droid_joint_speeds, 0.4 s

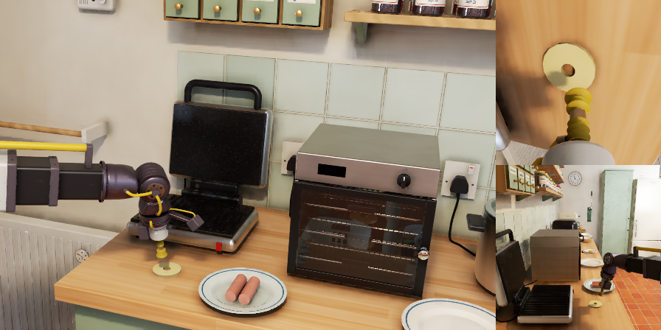R joints 96 84 54 66 11 -75 -157, 16 -627 53, 17 -18 -97, -84 50 -24, 40. Torso joints 715. Camera -1077 -229 638, 83 -46 -30, -47 -88 4

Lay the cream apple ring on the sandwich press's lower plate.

[-0.15, -0.10, 0.047, 0.047, -0.46, -0.25, 0.23, 1.00, 0.000]
